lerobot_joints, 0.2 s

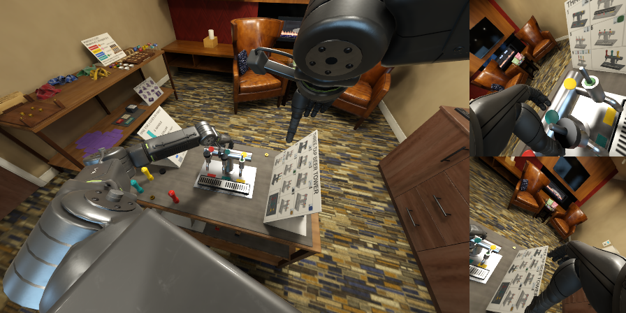R joints 149 9 -111 110 106 -67 94, 405 57 570, 0 0 -100, 100 0 0, 81, tips 13 -10 103, 18 89 104, 3 90 105, -11 90 102, -24 88 86. L joints 28 59 -42 99 46 -51 26, 534 325 210, 0 0 -100, -99 14 0, 61, tips 9 1 104, 20 -72 105, 5 -72 105, -8 -34 55, -18 -33 50. Torso joints 927. Base. Camera 117 41 773, 56 31 -77, 49 -87 0
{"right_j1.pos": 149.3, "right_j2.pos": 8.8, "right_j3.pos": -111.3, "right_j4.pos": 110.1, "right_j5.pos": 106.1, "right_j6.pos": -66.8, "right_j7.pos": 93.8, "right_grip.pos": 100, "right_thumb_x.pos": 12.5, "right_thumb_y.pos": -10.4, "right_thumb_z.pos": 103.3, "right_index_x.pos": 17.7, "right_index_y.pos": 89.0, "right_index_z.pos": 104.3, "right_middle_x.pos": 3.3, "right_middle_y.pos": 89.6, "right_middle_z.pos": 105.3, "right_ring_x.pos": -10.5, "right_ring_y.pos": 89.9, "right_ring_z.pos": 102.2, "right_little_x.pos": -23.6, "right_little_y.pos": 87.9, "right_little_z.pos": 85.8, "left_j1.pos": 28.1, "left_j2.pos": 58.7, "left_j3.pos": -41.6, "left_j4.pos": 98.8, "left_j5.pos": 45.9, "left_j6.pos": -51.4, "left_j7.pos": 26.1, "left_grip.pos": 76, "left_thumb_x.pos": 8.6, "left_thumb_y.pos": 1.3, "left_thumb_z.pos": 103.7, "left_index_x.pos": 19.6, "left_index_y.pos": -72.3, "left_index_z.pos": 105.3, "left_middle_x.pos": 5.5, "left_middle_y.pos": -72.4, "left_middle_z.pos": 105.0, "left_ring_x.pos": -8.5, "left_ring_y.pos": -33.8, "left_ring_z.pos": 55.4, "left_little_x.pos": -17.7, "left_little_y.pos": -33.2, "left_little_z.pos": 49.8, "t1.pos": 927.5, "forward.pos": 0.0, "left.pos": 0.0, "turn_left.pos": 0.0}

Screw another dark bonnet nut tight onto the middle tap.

{"right_j1.pos": 149.3, "right_j2.pos": 9.2, "right_j3.pos": -111.5, "right_j4.pos": 110.4, "right_j5.pos": 106.0, "right_j6.pos": -66.7, "right_j7.pos": 93.7, "right_grip.pos": 100, "right_thumb_x.pos": 12.5, "right_thumb_y.pos": -10.3, "right_thumb_z.pos": 103.3, "right_index_x.pos": 17.8, "right_index_y.pos": 89.0, "right_index_z.pos": 104.3, "right_middle_x.pos": 3.3, "right_middle_y.pos": 89.6, "right_middle_z.pos": 105.3, "right_ring_x.pos": -10.6, "right_ring_y.pos": 89.9, "right_ring_z.pos": 102.2, "right_little_x.pos": -23.6, "right_little_y.pos": 87.8, "right_little_z.pos": 85.8, "left_j1.pos": 30.5, "left_j2.pos": 55.6, "left_j3.pos": -42.2, "left_j4.pos": 96.7, "left_j5.pos": 44.8, "left_j6.pos": -53.1, "left_j7.pos": 25.7, "left_grip.pos": 59, "left_thumb_x.pos": 14.1, "left_thumb_y.pos": -12.5, "left_thumb_z.pos": 103.7, "left_index_x.pos": 19.6, "left_index_y.pos": -72.4, "left_index_z.pos": 105.3, "left_middle_x.pos": 5.4, "left_middle_y.pos": -73.0, "left_middle_z.pos": 104.6, "left_ring_x.pos": -8.5, "left_ring_y.pos": -33.8, "left_ring_z.pos": 54.9, "left_little_x.pos": -18.3, "left_little_y.pos": -33.2, "left_little_z.pos": 49.2, "t1.pos": 927.5, "forward.pos": 0.0, "left.pos": -0.2, "turn_left.pos": 0.0}
